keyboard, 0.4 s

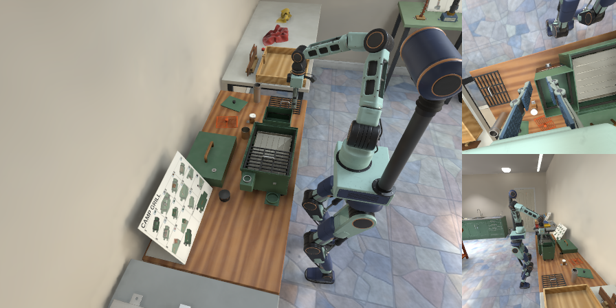R 294 1030 1311, 0 100 0, -25 0 -97, 38. Base. Camera 1304, -3 74 68, 100 5 0

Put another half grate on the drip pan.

B 3 -12 0.0
